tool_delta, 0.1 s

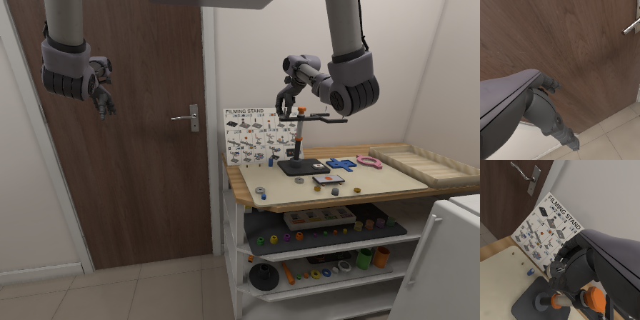R 193 191 985, 0 100 0, -44 0 90, 32, tips 15 20 125, 22 67 126, 5 67 125, -12 43 56, -28 40 51. L -580 199 982, 0 100 0, 19 0 -98, 96, tips 15 12 123, 26 -105 124, 5 -106 125, -16 -106 122, -40 -102 103. Base. Camera 471, 0 38 92, 100 -1 0

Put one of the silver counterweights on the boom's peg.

R500500501500500500501t500499500i500501500m500501500r500500500l500500500 L500500500 B500500500
